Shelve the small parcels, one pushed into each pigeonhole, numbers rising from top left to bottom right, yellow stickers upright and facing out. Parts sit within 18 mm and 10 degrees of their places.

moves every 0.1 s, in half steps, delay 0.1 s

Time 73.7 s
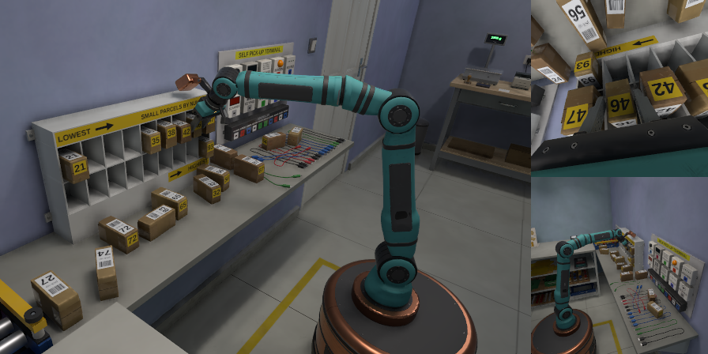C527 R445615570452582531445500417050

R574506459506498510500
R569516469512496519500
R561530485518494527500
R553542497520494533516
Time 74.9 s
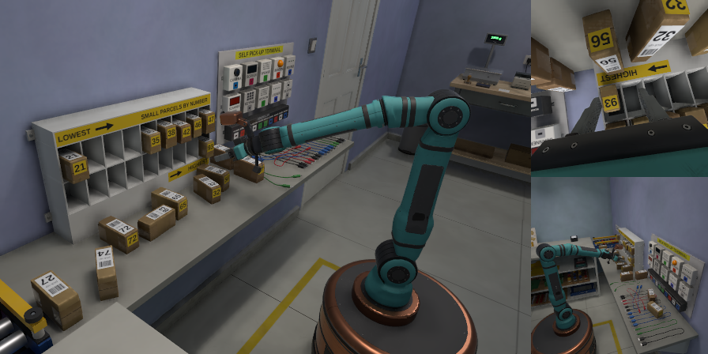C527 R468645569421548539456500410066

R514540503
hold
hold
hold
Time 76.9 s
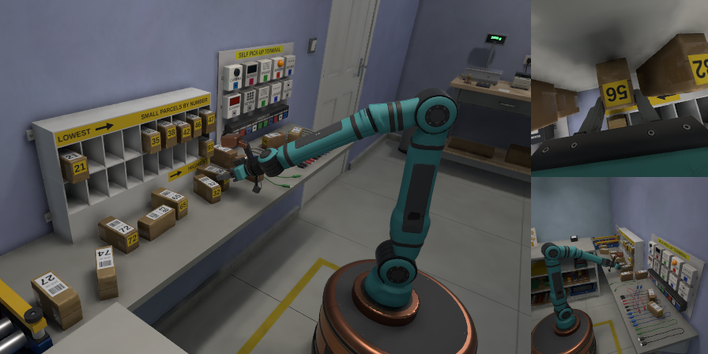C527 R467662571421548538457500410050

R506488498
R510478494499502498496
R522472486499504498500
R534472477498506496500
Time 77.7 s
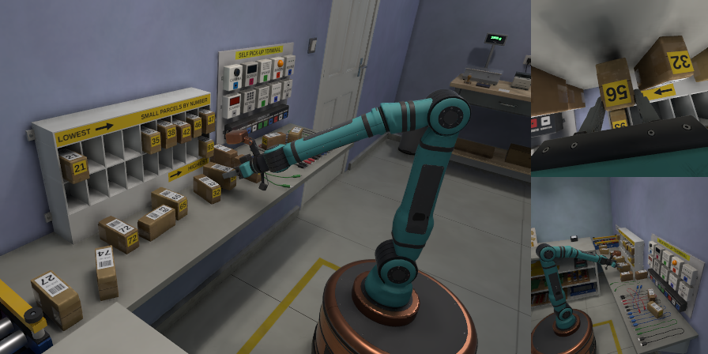C527 R475657566425552540453500412049

hold
hold
hold
hold
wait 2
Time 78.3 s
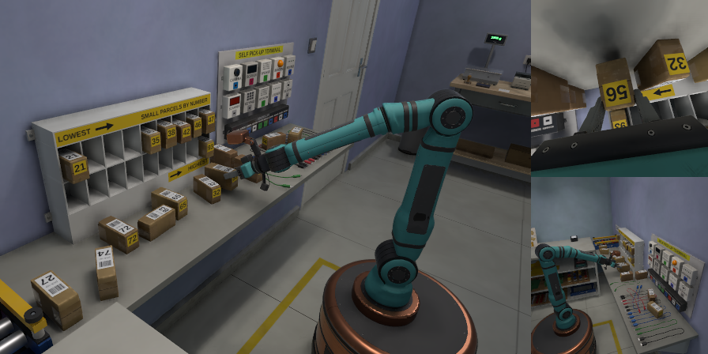C527 R475657565425553541452500412049

R500494500
hold
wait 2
R513478490501502502500
R526458478501504502500
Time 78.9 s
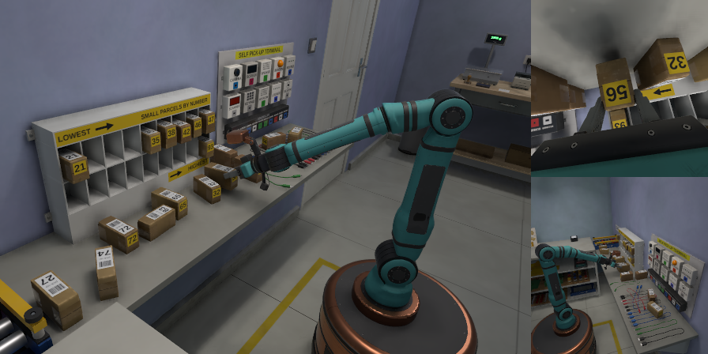C527 R475656565425553541452500412049

R541432463499506503500
R549420451501508502500
R544416440501508502500
R533422428501508502500
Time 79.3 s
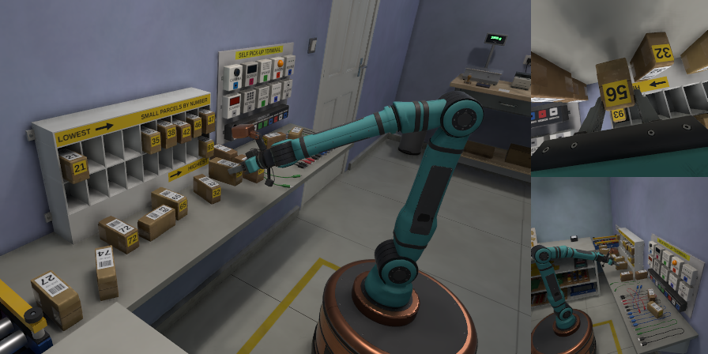C527 R482645559426552544449500414049

R508438414501506502500
R483452401
R455472393502500504500
R437482390
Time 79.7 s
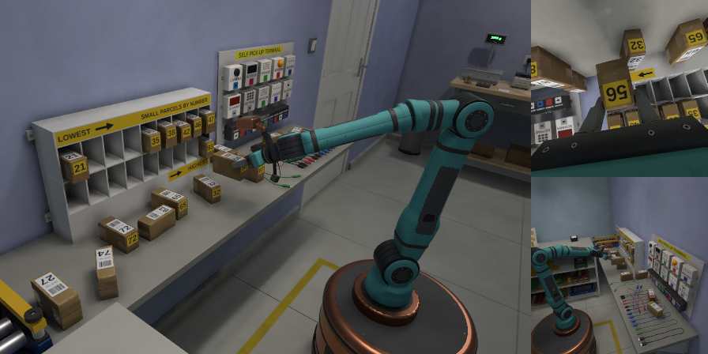C527 R483635544428551547446500416049

R426490390
R419492393
R416494396501500502500
R413494400
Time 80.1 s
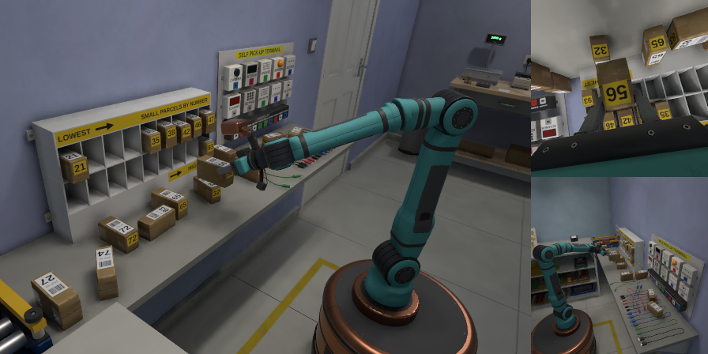C527 R469633525427550547446500416049

R411496401
R410496403
R409496406
R407494407502500504500
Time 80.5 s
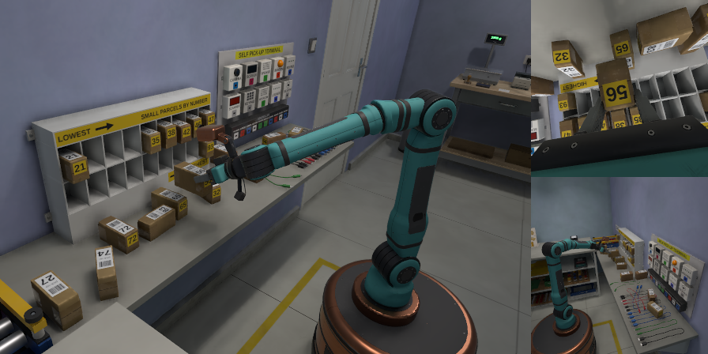C527 R453633507427550547446500416049

R407496407
R405496407
R405496407
R407496411
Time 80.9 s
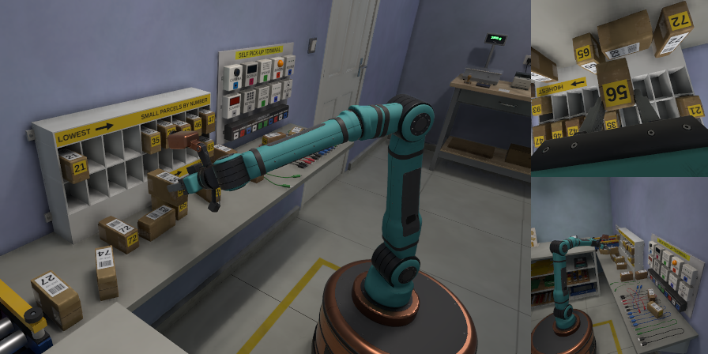C527 R436633490427549548445500416049

R410496414
R418494422501500502500
R430494436
R448496452
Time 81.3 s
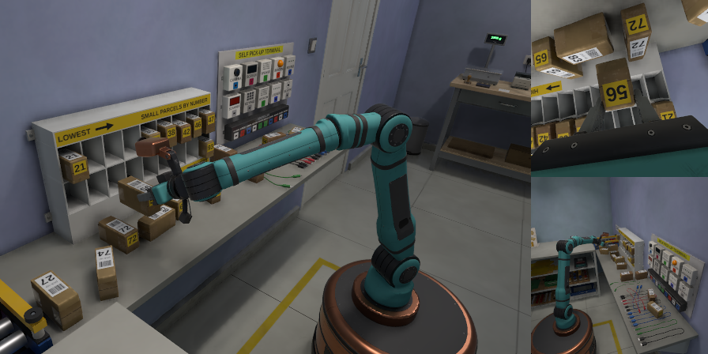C527 R420633475427549548445500416049

R470496474
hold
hold
hold
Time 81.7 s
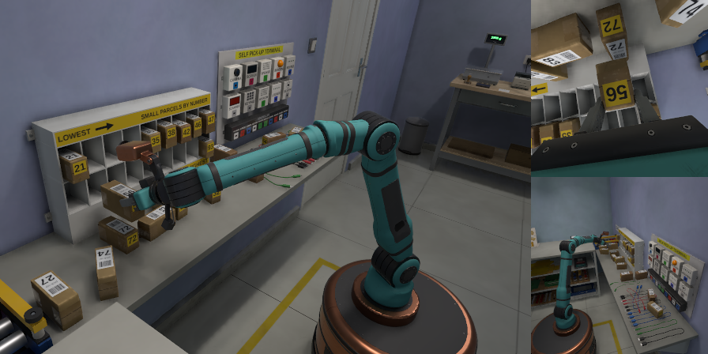C527 R415633470427548548445500416049

R501496502
R497496503
R482496514
R464496528501502502500
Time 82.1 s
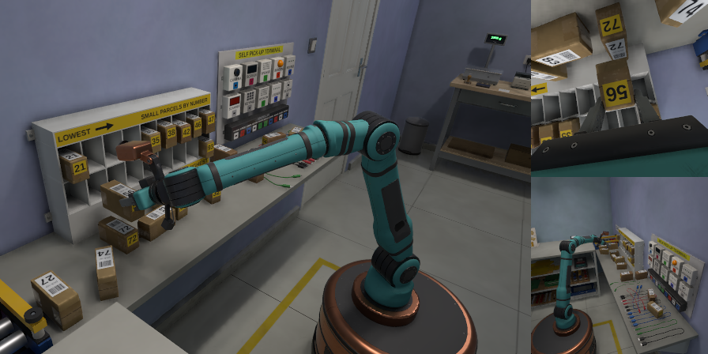C527 R414633470427548548445500416049

R442496544
R430496551
R425496553
R426496552
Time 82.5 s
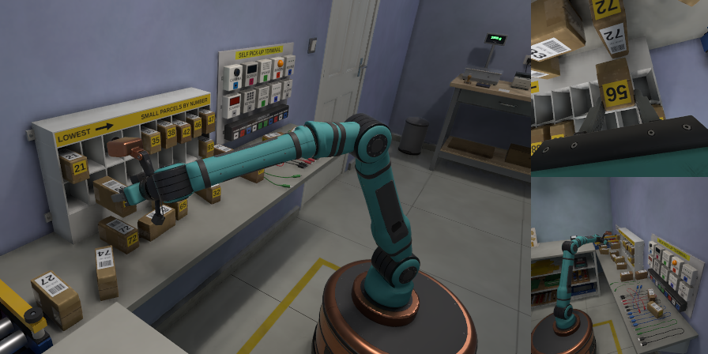C527 R404633477427548549445500417049

R435494547
R442494542
R454498534
R464502528
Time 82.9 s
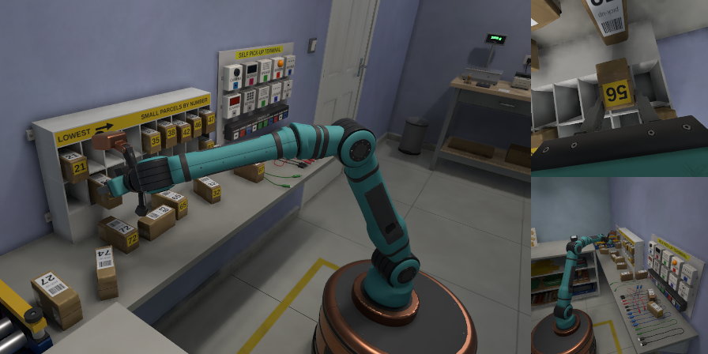C527 R392633485427548549445500417049

R477506518
R486506512
R492502508
hold
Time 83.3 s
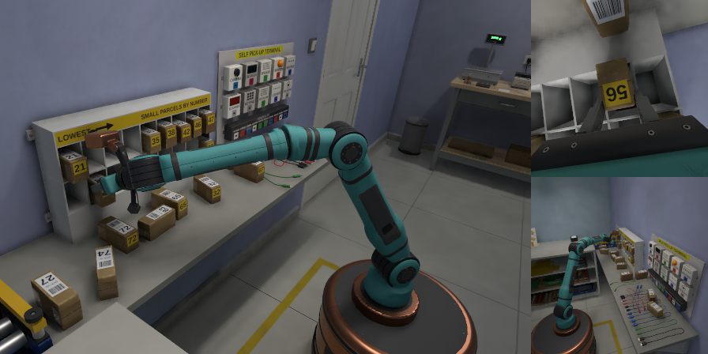C527 R387635488427548549445500417049

hold
hold
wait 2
R503496501498500501510
R504496500498500501508
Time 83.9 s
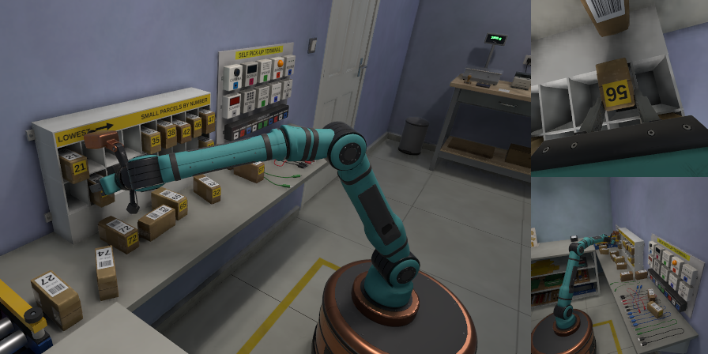C527 R387635489427548548445500417055

R513496495
R525498487
R542496476
R555498466
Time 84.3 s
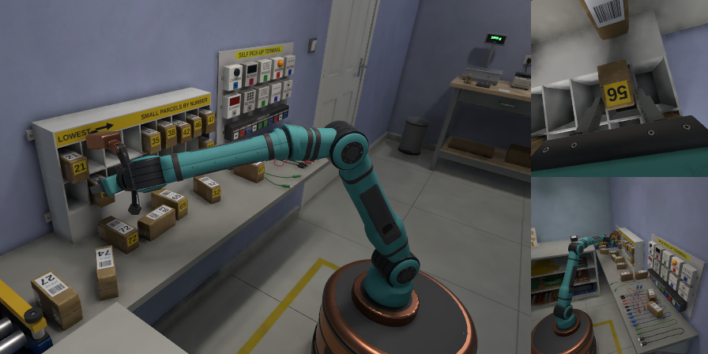C527 R390635487427548548445499417057

R567504457
R571516451
R568536450499498498500
R562556450499496498509
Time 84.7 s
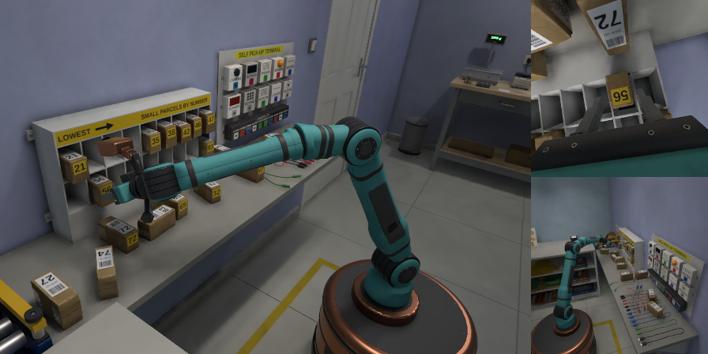C527 R402638478427548548445499416057

R551568455499494498500
R544570460500494500500
R534558468
R529544477
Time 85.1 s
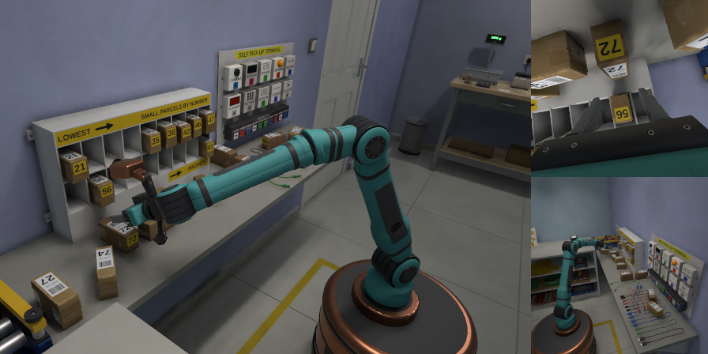C527 R409650471425548546448500415066

R518524486
hold
hold
hold
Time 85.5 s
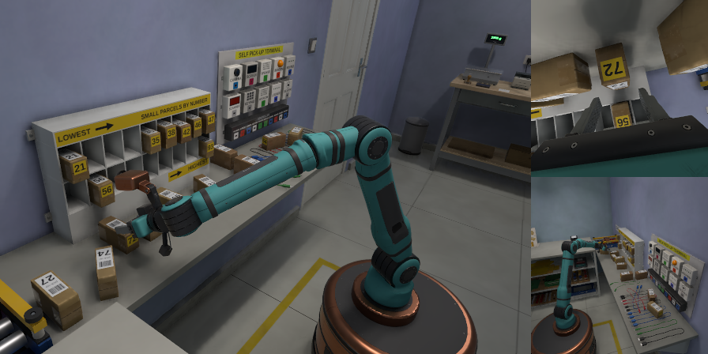C527 R411654469425548545448500415066

hold
R503496501
R503498501500500500496
R499510503
R496524506
R490538508500500500496
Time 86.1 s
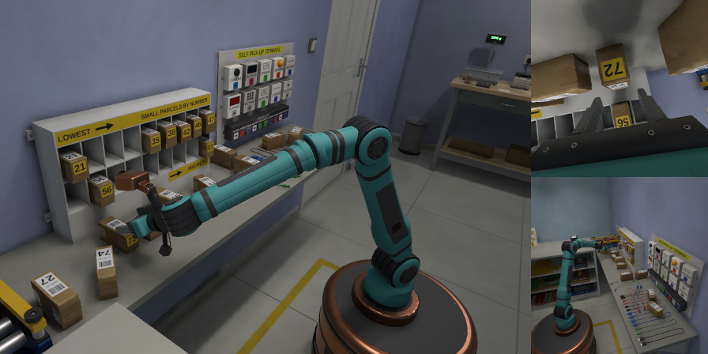C527 R411655469425548545448500415062

R490542508
R492538508500500500496
R494528507
R497514503
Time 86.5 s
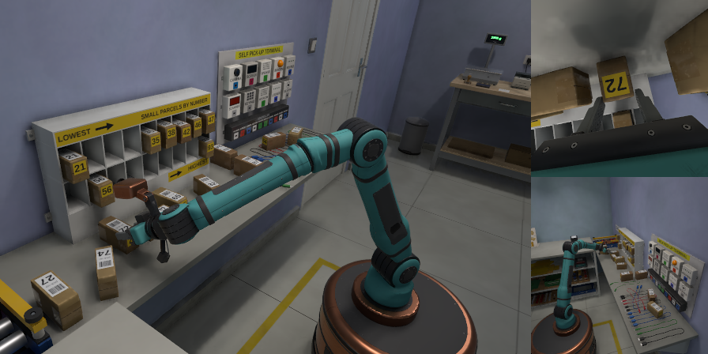C527 R409662470425548546448500415054

hold
hold
R503496501500500500496
hold
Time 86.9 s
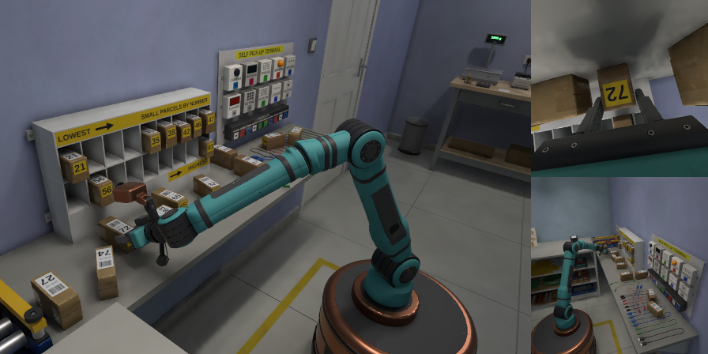C527 R409664470425548546448500415050

R503496501500500500496
hold
R504492500500500500496
R511478495
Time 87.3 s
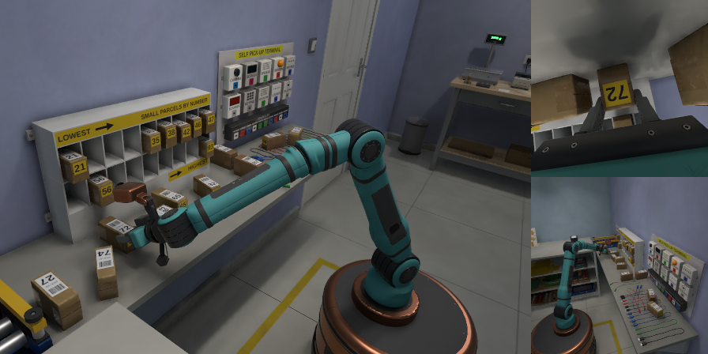C527 R409664470425548546448500415049

R523458488
R546442474497500499500
R568434461
R585432449498500496500
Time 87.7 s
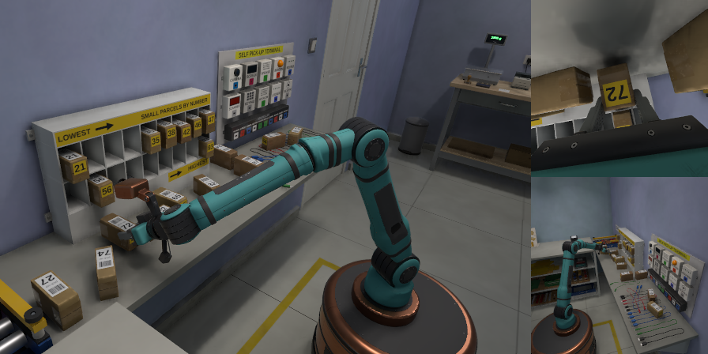C527 R414657467426549545448500415048

R595432447
R596436460498500496500
R591442479
R580448515497502499500
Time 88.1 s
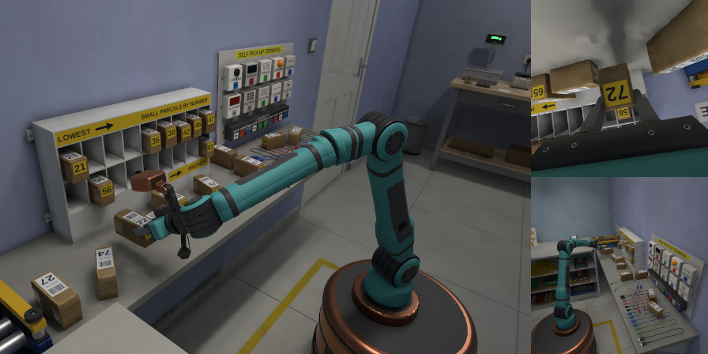C527 R430646459426551545448500415048

R569456545500502500500
R555466581501504502500
R545474607
R533480625502502504500
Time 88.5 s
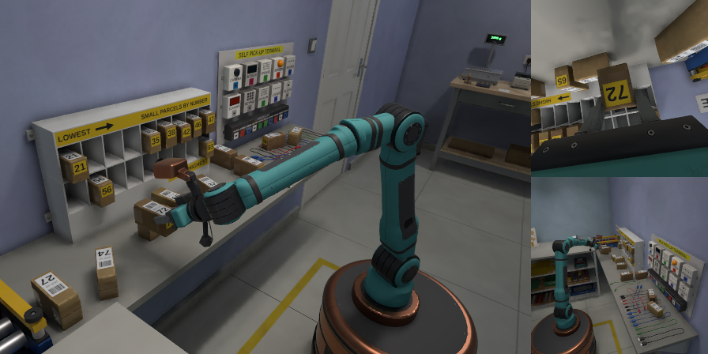C527 R441639467427551546447500415048

R525484633503502503500
R519486635503502503500
R514488633503504503500
R504486628
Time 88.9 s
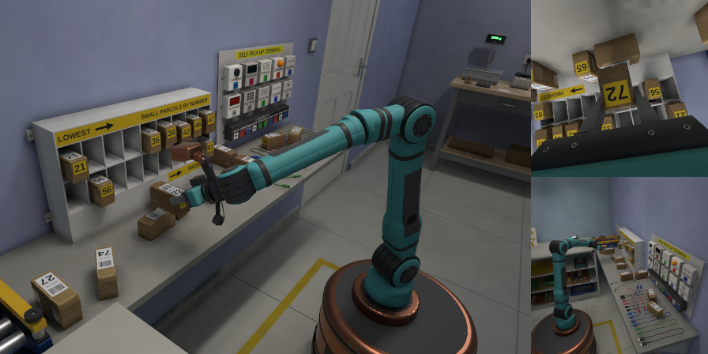C527 R445637490426549547446500416048

R495486617
R483488594
R476490568
R481494538
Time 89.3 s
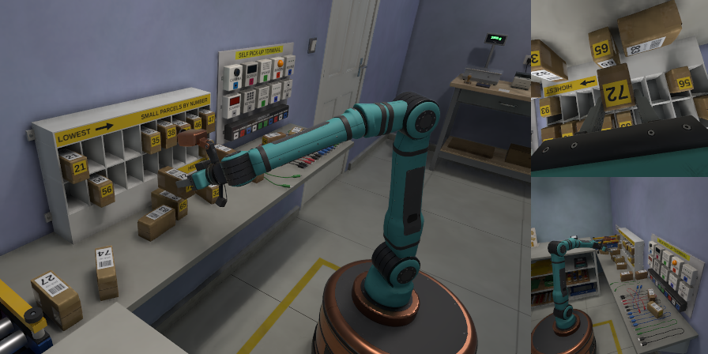C527 R443636510427548548445500416048

hold
hold
hold
hold
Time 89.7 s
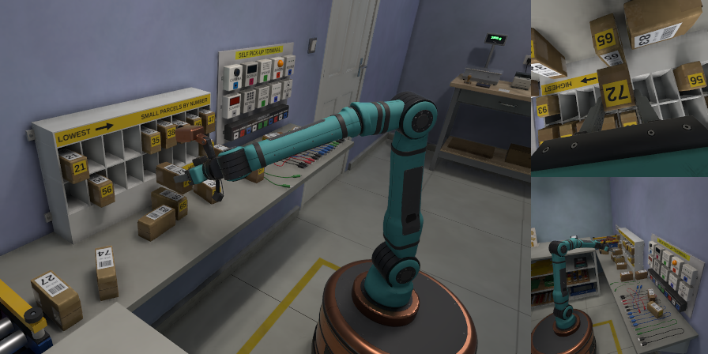C527 R441635513427548548445500416048

R482496514
R461496527
R438498543
R428498550
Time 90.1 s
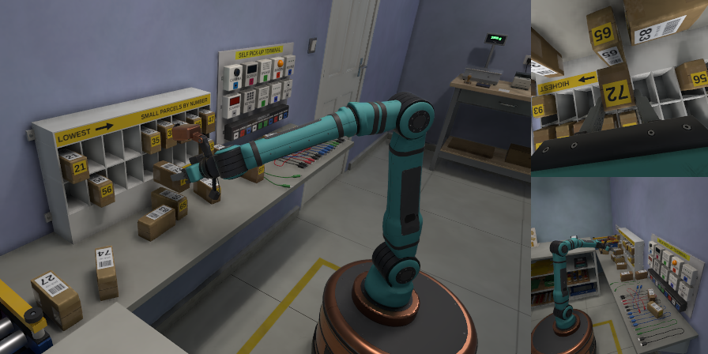C527 R436635516427548548445500416048

R425496553
R426496552
R435496547
R444496543
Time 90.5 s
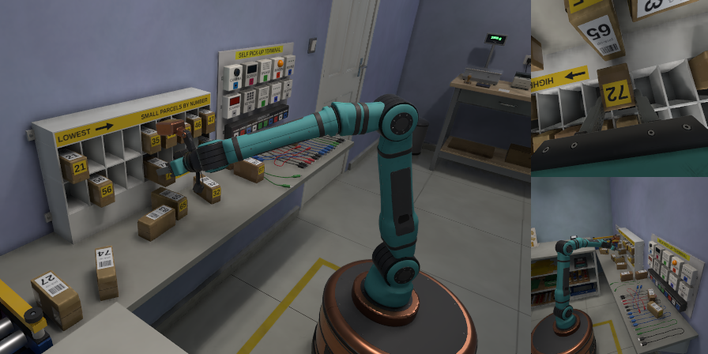C527 R422636525427549548445500416048

R456498534
R464502528
R475506519
R484506513
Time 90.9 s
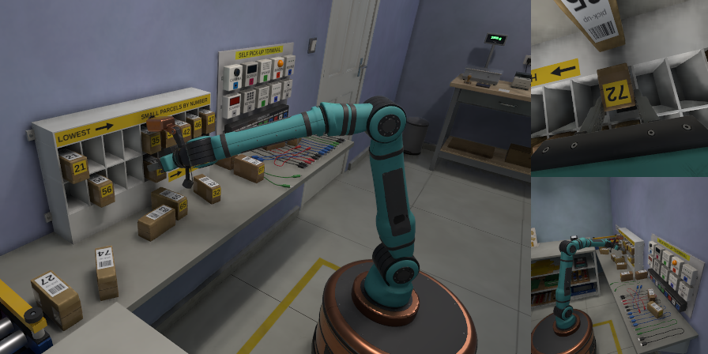C527 R415637530427548548445500416048

R492502508
hold
hold
hold
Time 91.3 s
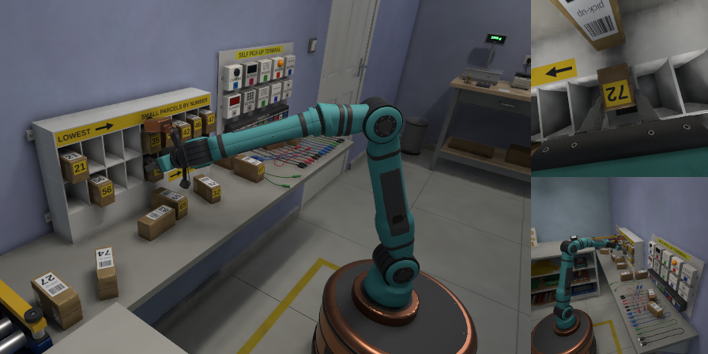C527 R413637531427548548445500416048

R503498501498500501510
R503498501498500501508
hold
hold
R504496500
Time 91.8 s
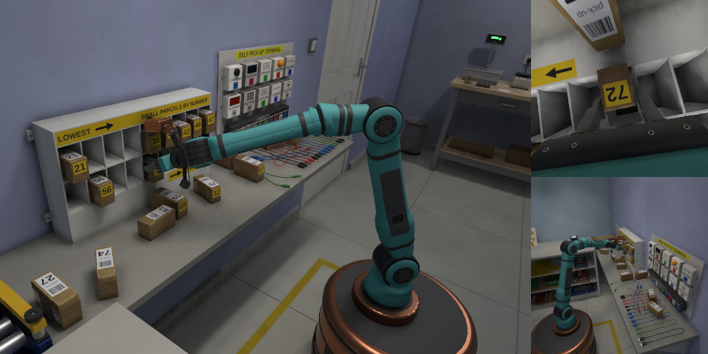C527 R413637531427548548445499416056

R515496494
R530496483
R550496468
R566500460
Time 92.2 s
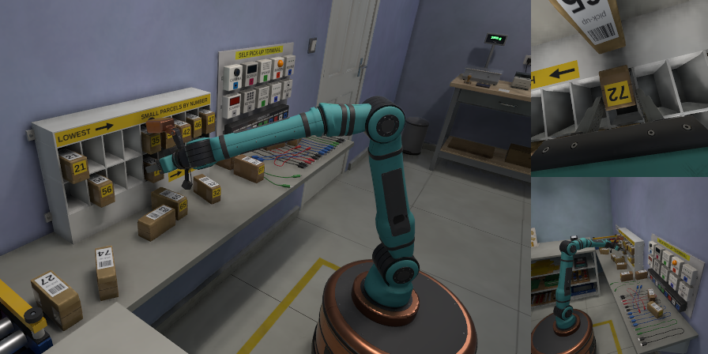C527 R417637528427548548445500416056

R573514457500498500500
R574534460499494498504
R573552461499490498500
R571560462499486498500
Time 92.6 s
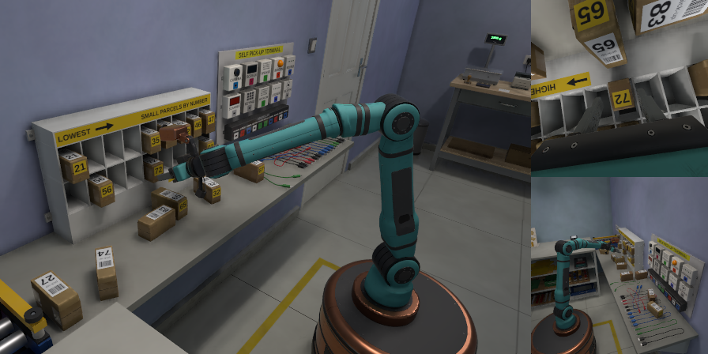C527 R430642521425548546448500415060

R562558468500488500500
R548548476500492500500
R530528488
R513512495
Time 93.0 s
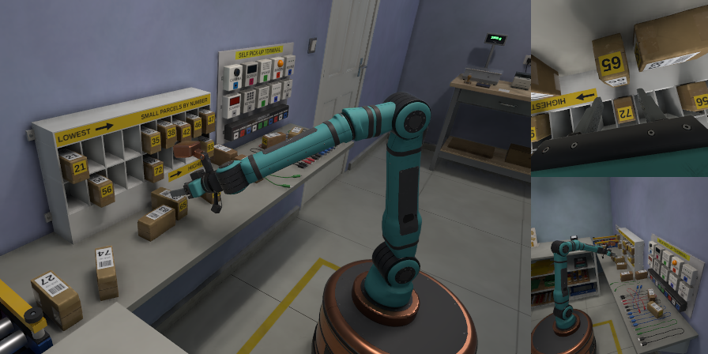C527 R439651516423548542453500412060

R504500500
hold
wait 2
R499512503
R493526505
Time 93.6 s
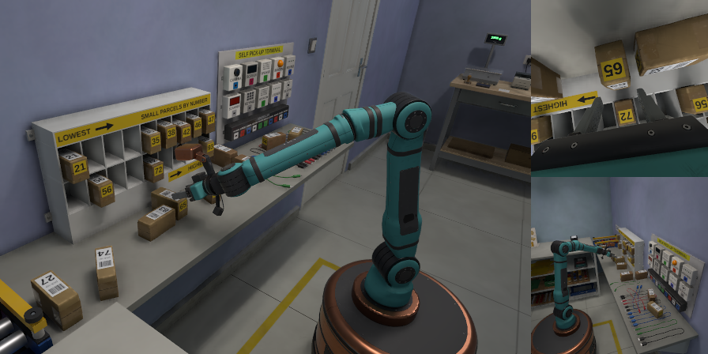C527 R439652516423548541452500412060

R490540508
R490542508500500500495
R492536508
R493528505
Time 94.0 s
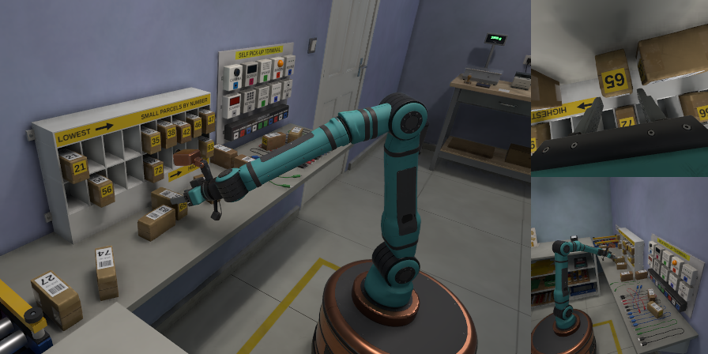C527 R437659517423549542452500412055

R497516503
hold
hold
R503496501500500500496
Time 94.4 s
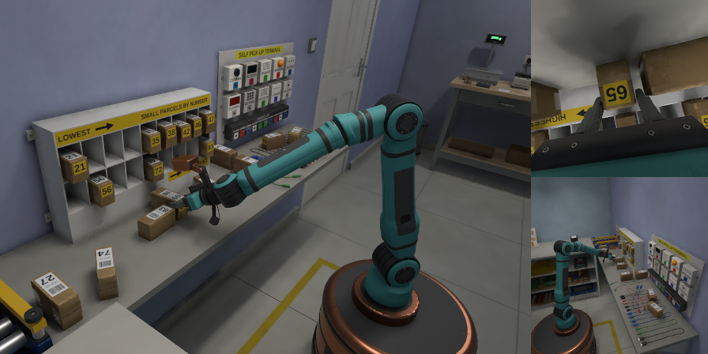C527 R436662517423549542452500412055

hold
R501496502500500500496
hold
R503494501
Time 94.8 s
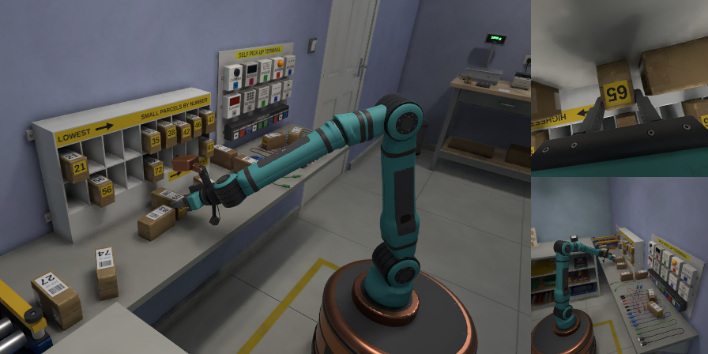C527 R436662517423549542452500412051

R512480497497500497500
R525464492494500492500
R547450483491502484500
R568448472486504476500
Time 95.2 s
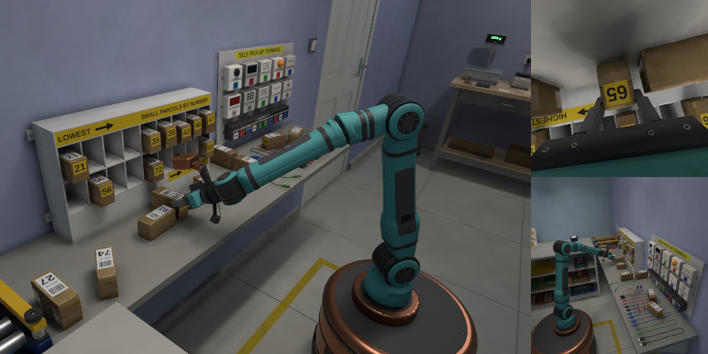C527 R438660517424551541452500412051

R588450461482506466500
R597450453478506464500
R596446445478506464500
R585438439481506471500
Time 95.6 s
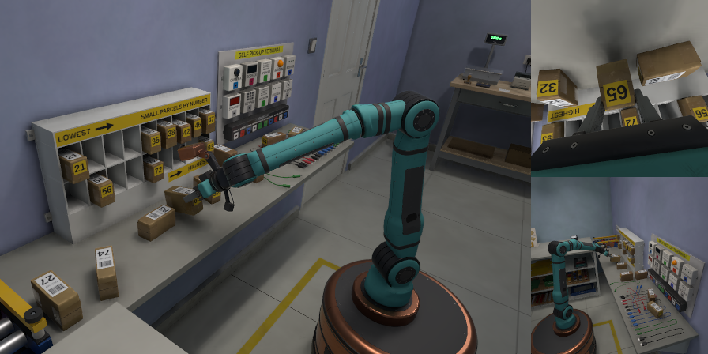C527 R453651509438569536449500414051

R556432436
R521428435499504498500
R478430442508502514500
R446434449516502524500
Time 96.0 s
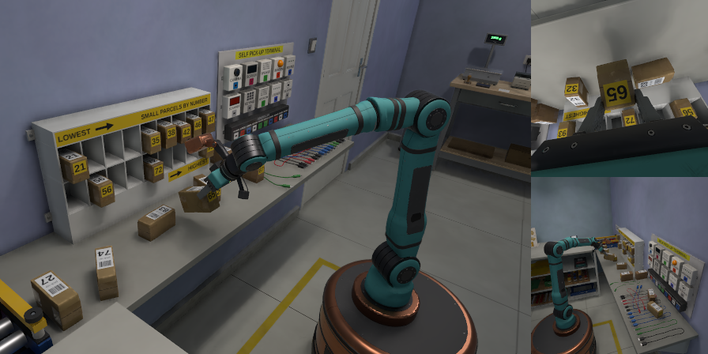C527 R462639498445577534447500415051

R424450469519500531500
R411466489519502531500
R404488514518502532500
R400504531516502528500
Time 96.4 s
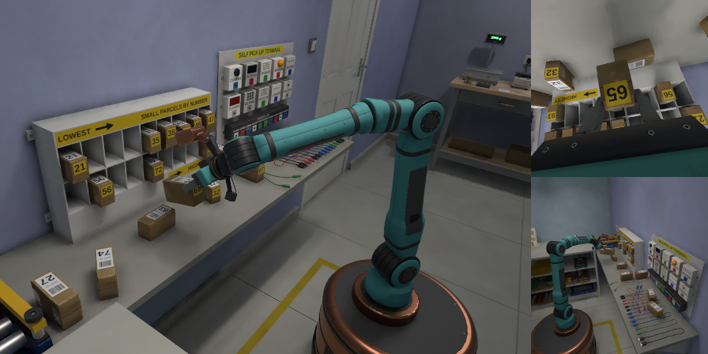C527 R448631493434562542446500416051

R412512534514502522500
R431508531511502517500
R461504521
hold
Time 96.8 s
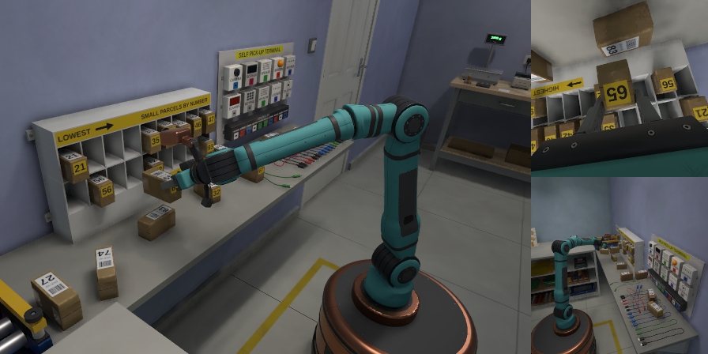C527 R433633498428550548445500416051

hold
hold
R503496501
R500496504
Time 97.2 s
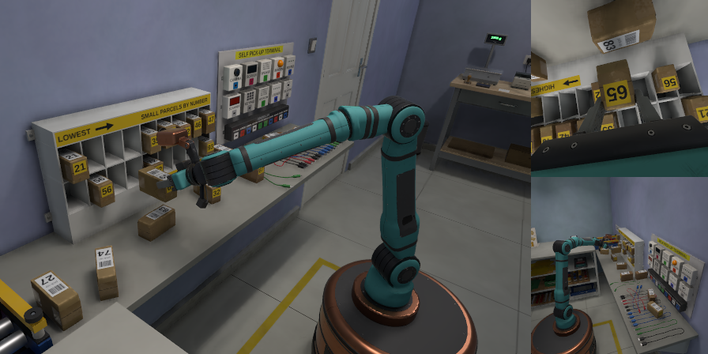C527 R432634499427549548445500417051

R483496516
R464496528
R442498542
R429498549501500502500
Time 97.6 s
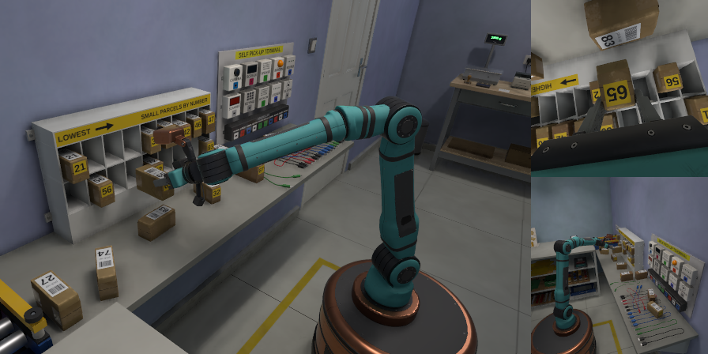C527 R426634502427549548445500417051

R425496553
R428496551
R435494547
R443496541
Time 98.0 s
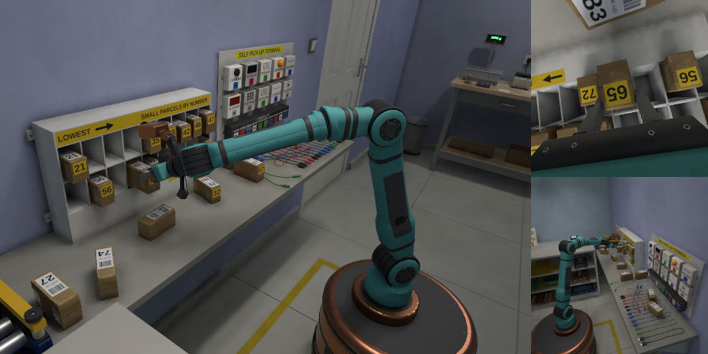C527 R413634511427549548445500417051

R454498534
R463502526
R475504519
R484506513
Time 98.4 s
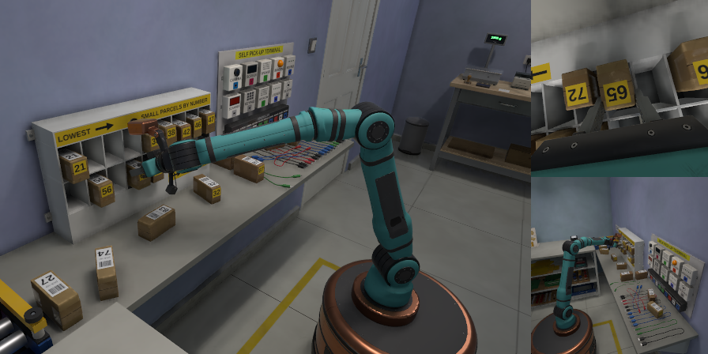C527 R405634516427549548445500417051

hold
hold
hold
hold
hold
